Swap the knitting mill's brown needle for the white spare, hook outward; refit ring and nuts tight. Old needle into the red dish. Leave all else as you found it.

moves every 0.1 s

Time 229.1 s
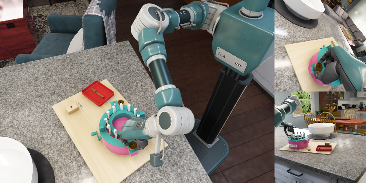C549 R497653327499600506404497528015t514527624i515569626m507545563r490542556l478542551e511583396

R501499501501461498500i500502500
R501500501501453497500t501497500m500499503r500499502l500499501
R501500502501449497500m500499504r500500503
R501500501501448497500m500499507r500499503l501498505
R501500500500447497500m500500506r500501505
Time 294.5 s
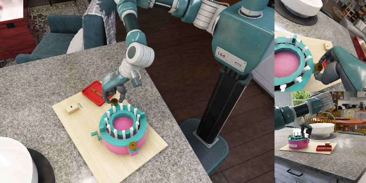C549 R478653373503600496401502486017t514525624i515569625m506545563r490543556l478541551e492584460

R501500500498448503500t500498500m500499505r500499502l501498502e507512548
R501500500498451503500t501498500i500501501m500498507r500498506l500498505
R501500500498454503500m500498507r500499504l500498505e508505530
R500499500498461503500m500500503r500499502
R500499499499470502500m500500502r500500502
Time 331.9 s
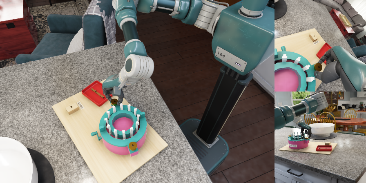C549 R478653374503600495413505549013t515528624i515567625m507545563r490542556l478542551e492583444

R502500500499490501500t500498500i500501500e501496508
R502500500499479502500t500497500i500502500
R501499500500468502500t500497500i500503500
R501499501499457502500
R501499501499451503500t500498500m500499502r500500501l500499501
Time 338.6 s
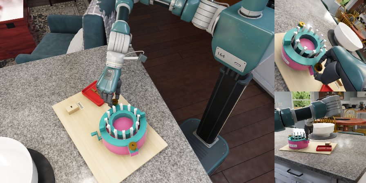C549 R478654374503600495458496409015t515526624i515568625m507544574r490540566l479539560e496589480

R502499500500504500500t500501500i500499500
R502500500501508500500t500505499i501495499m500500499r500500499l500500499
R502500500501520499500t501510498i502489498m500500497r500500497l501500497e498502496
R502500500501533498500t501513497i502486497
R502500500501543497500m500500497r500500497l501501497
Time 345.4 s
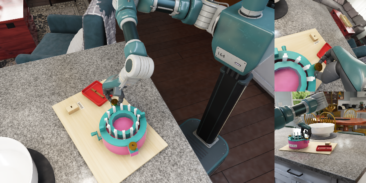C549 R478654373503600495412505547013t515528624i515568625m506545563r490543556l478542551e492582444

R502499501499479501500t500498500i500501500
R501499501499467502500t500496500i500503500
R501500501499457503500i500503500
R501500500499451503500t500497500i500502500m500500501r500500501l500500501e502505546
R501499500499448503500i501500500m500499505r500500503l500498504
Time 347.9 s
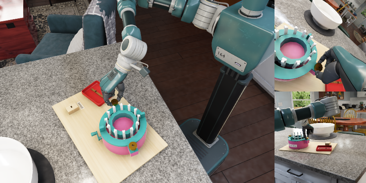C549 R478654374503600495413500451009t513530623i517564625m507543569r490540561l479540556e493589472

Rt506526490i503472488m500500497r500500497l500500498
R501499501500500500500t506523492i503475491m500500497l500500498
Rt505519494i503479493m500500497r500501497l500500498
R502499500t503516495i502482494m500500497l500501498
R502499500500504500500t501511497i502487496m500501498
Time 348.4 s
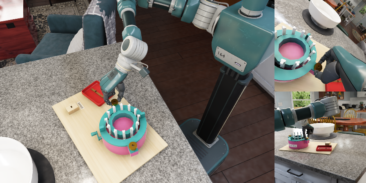C549 R478654374502600495412500452010t517529624i515565625m507543564r491541557l479540552e493589471

R502499500500512499500t500508498i501490497r499501499l500501499
R502499500501518499500t500507498i501491498m500501499l500501499
R503499500501521499500t500508498m500501499r499501499
R503499500501517499500t500511497i502487496r500502499l500501499
R502499500500509499500i502486496
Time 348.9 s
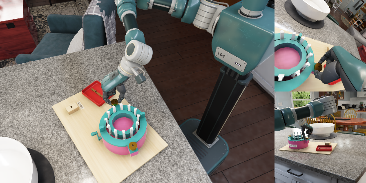C549 R478654374502600495402501479011t516529624i515565625m507545563r490542556l478542551e492588464

Rt501511497
Rt501513497i502485496
hold
R502499500501504500500
R502499500501511499500t501511497i502487496
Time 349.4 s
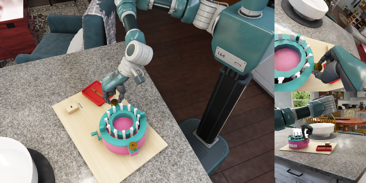C549 R478654374503600495401502484011t516529624i515565625m507545562r490543556l478542551e491588463

R502499500501518499500t501508498i502490497
R502499500501521499500t500506498i501492498
R502499500500517499500t500505498i501493498
R502499500500509500500t500507498i501491498
Rt502511497i502488496
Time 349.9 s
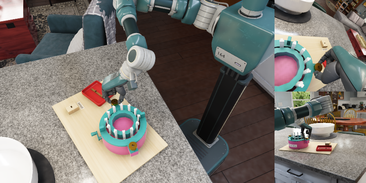C549 R478654374502600495401503510012t515528624i515565625m507545562r490543556l478542551e491587455

Rt502517495i503482494
Rt502518495i503481494
R503499499500504499500t502520494i503479493
R503499499500511499500t502520493e500498489
R502499499501520499500t502518494i503480493
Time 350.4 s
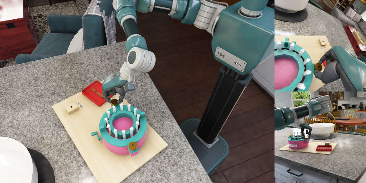C549 R478654374502600495402504520010t515530624i515565625m507545562r490543556l478542551e491587453

R502499499501527498500t502516495i503482494
R502499499501525498500t502514496i502484495
R502499500500514499500t502513496i501485495
R502499500t502512497i501486496
Rt503511497i502487496
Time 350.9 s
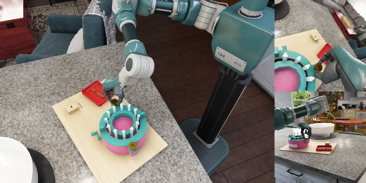C549 R478654374502600495412505546011t515529624i515565625m507545562r490543556l478542551e491587446

hold
R503499499500499500500t501506499i501494499
R503499499500498500500t499500500i499500500
R502499499500495500500t500499500i500501500
R502500500500492500500t500498500i500501500
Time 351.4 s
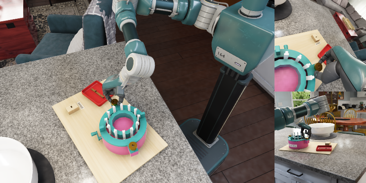C549 R478654373503600495409505542013t515528624i515568626m507545562r490543556l478542551e491587446

R502500501500484501500t500497500
R501500501499471502500t500497500i500501500
R500499501499459503500t500497500i500502500e502499538
R501499501499451503500
R501499500499447503500t500498500m500499502r500499501l500499501
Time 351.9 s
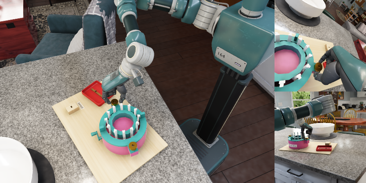C549 R478654374503600496402502479018t515524624i515570626m507545563r490543556l478542551e491587460

R501500500498445503500m500499506r500499502
R500500500498451503500m500498507r500498506l501498505
R501499500498464502500m500499507r500499504l501499503
R501499499499478502500m500500502l501499505
Rm500500502r500498503l500499504e502499507
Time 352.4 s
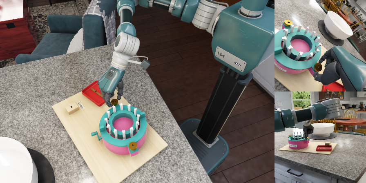C549 R478654374502600495435498424019t515523624i515570626m507543571r490541561l479539556e494592477

R501500500499498500500m500500502r500498503l500499504
Rr500499503
Rm499500502
Rt500504500i500494499m499501502r500501502
hold
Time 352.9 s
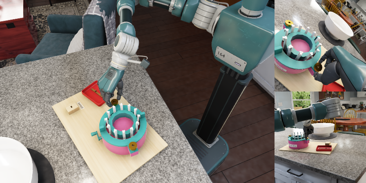C549 R478654374503600495435498424015t515525624i515568625m506543574r490540565l478539559e495591478

R502499499501502500500t500504500i500495500m500501501
R502499499501505500500t500499500i500499500
R502499500500507500500t501509498i502490497m500500499r500500499l501500499
R502500500500507500500t502521493i503478492m500500497r500500497l501500497
R502500500500510499500t503523492i504476491
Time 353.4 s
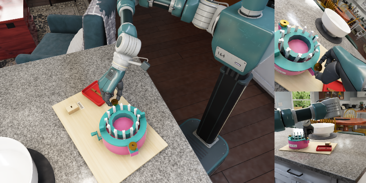C549 R477654374502600495428498431011t514529623i515565625m506543572r490540564l479539557e494591477

R503499500500515499500t503520494i504479493m500500497r500500497l501500497
R503499500501519499500t503514496i503484495m500500497r500500497l501501497
R503499499501520499500t504517495i502481494m500500497r500500497
R503499499501516499500t505521493i503478492m500500497r500500497l500500498
Rt506524492i504475491m500500497r500500497l500500498
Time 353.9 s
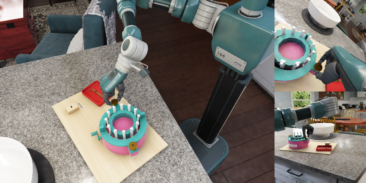C549 R478654374503600495411500454010t513529623i517565625m506544567r491540559l479539554e493590471

Rt507525491i504473489m500500497
Rt507528489i502471487m500500497r499501498l500501498
R503499498500500500500i501471487
Rt507527489m500501498r500501499l500501499
Rt508526490i502473488r500502499l500501499
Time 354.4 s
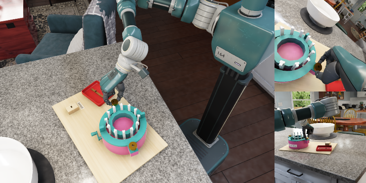C549 R478654374503600495411500455010t513530623i516565625m506544563r490541557l479541551e493590470

R503499499500499500500t504514496i501485495r500501500
R503499499500498500500t499500500i502499500m500499501r500499500l500499500
R503499499500495500500t500499500i504501501l500499501
R503499499500492501500t500499500i503501500
R502499500499486501500t500499500i501501500
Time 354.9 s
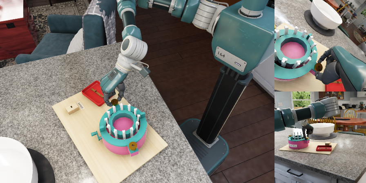C549 R478654373502600495415500447013t512527624i518568625m506543564r490540557l478540552e493590471

R501500500499479501500t501498500i501501500e505501517
R500499501499480501500i501501500
R501499500t501496500i500501500m500500503r500500502l501500502
Rt501497500i498501500m500500506r500499504l500500503
R502500499500500500500i497501500m500500506r500501505l500499503
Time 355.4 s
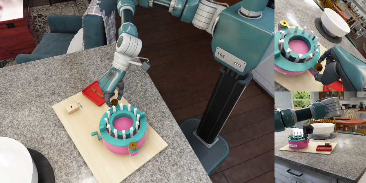C549 R478654374503600495428498431018t514523624i517569625m506543568r490540560l478540554e494590476

Rt501499501m500500506r500500505l501499505
Ri498501500m500500504l501499504
Rl500500503
Rm500500502r500500502l500500502
R501500501
hold
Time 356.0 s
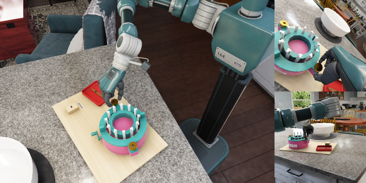C549 R478654374503600495428498431019t514523625i515571625m506543574r490540565l479539559e494590476

hold
R502500500
hold
Rt501504500i500497500r500500501
Rt501506500i500495500
R501499500500501500500i500495500
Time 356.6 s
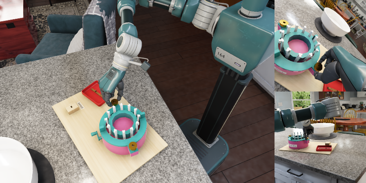C549 R478654374503600495428498431014t515527625i515568626m506543574r490540566l479539560e494591477

R501499499500504500500t501508498i501492498m500501499r500500499l500500499
R502500499500506500500t502517494i503482494m500500497r500500497l500500498
R502500500501505500500t501514496i502486496m500500497l501500497
R502499500501505500500t502518494i502482494m500500497r500500497
R502499500500511499500t503524491i503476491m500500497r500500497l501501497
